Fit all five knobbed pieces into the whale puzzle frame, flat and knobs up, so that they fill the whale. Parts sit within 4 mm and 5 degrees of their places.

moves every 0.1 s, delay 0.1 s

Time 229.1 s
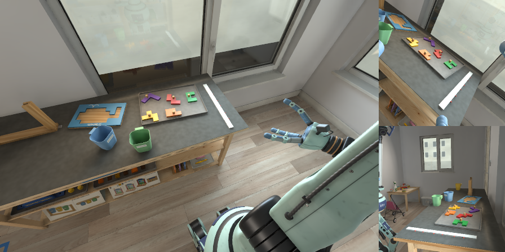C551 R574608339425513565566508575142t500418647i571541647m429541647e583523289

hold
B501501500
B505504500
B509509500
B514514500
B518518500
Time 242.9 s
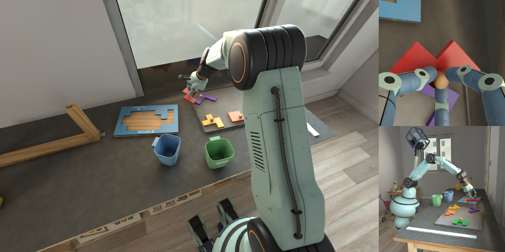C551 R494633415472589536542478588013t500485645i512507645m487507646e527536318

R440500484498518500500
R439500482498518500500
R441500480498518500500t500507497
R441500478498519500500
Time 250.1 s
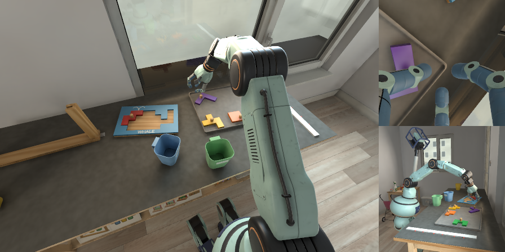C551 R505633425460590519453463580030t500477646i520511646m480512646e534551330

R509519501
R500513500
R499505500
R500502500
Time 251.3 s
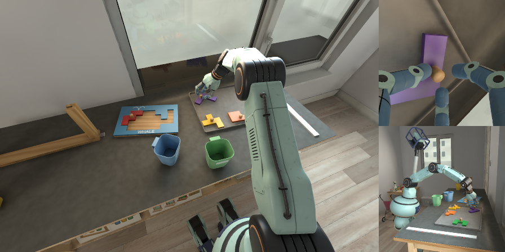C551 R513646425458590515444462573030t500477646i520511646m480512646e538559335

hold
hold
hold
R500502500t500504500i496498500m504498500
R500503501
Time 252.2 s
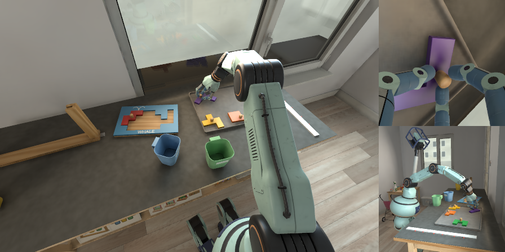C551 R513649425458590515444461573020t500483646i515509647m484510647e538560335

Rt500505500i500500499m499500499
Rt500504500i501501499
Rt500504500
R500499500t500501499i497498499m504498499
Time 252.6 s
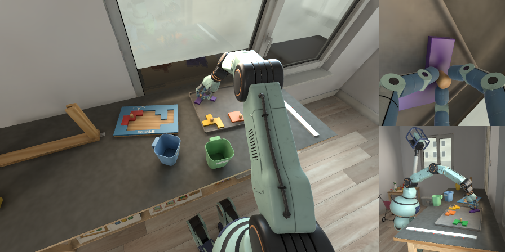C551 R513649425458590515444461573017t500487647i515509646m483509647e538560335

R500493500500500499500t500505497i491495496m510495496
R500485500t500509495i485492493m515492492
R500477500500500498500t500510495i485492493m515492492
R500473500499500498500i487494493m515492492
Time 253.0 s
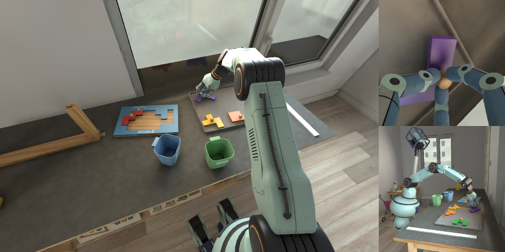C551 R513644425459590515444462573012t500489645i513506645m485508646e538559335

R499476500499500498500
R500481500i487495493
R500489500
hold
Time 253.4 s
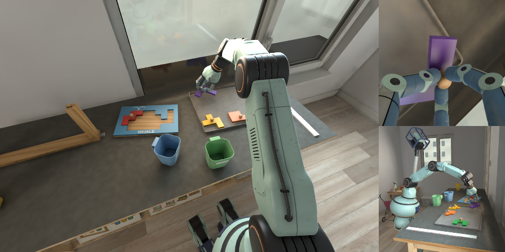C551 R513635425461591514443464574012t500490645i512506645m485508646e537555333

R500500500
hold
hold
R497499497500505499500i487496494
R492497494500512499500
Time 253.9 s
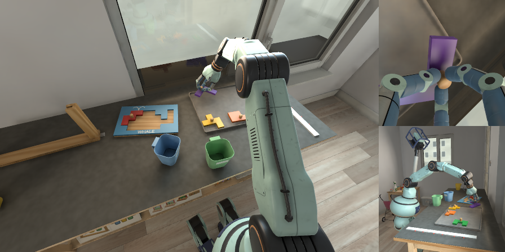C551 R513635425462591515443464574012t500490645i512506645m485508646e537555332

R487494490500519499500
R484494487500525499500
R483495486500528499500
R482497486500528499500i486496493m515492492
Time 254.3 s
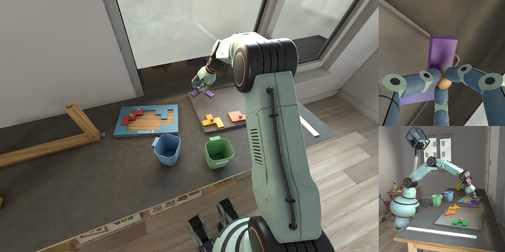C551 R508633422468592524464465587012t500490645i512506645m485508646e533544326

R482498486500528499500
R482498486499528499500
R482499486499529499500
R482500486499528499500
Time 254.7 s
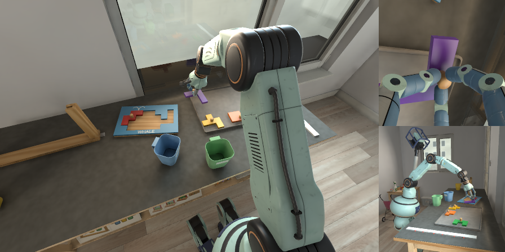C551 R501632416482592535503465594012t500490645i512507645m484508646e526536318

R481500486499528499500
R482500487499529499500
R482500487498530499500
R482500487498529499500
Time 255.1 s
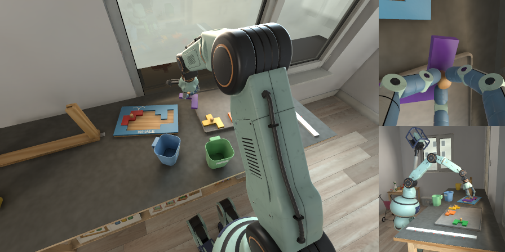C551 R493632410499593538541466585011t500490645i512507645m484507646e519534314

R482500487499529499500
R482500487499529500500
R482500488499529500500
R482501488499529500500t499508496m516492491
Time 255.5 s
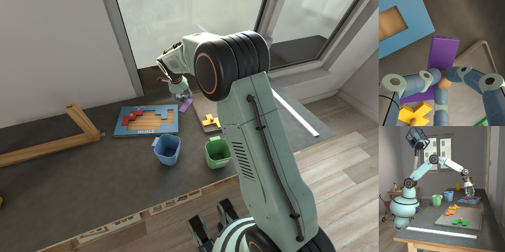C551 R485632404517593532576467556011t500490645i512507645m484507646e512537314

R483501488499528500500
R483500487498529501500
R483500487498528501500
R483501488499528500500
